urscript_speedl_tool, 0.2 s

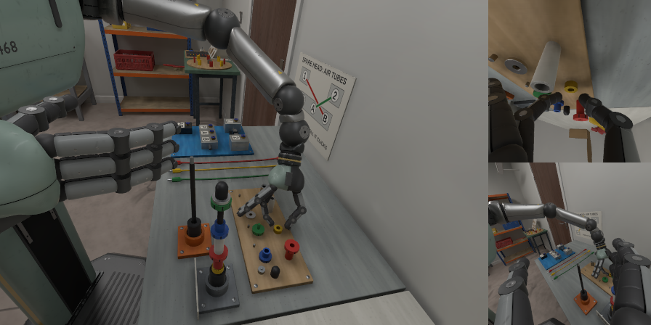R -140 130 249, 38 7 92, 91 12 -39, 126, tips 0 -75 145, 23 74 147, 0 74 147, -23 74 147. L 132 458 421, -9 84 -53, 99 1 -15, 25, tips 0 24 144, 23 -101 131, 0 -19 145, -23 -101 131. Base. Camera 503, 5 56 83, 100 -9 0

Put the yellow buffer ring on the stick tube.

speedl(in_tool([0.000, 0.000, 0.000, 0.00, 0.00, 0.00]), a=5) # right
rq_move(0) # right
set_thumb([0.000, 0.000, 0.000]) # right
set_index([0.000, 0.000, 0.000]) # right
set_middle([0.000, 0.000, 0.000]) # right
set_ring([0.000, 0.000, 0.000]) # right
speedl(in_tool([0.025, 0.003, 0.037, 0.00, 0.00, 0.00]), a=5) # left
rq_move(213) # left
set_thumb([0.000, 0.000, 0.000]) # left
set_index([0.000, 0.000, 0.000]) # left
set_middle([0.000, 0.000, 0.000]) # left
set_ring([0.000, 0.000, 0.000]) # left
set_base([0.000, 0.000, 0.00])
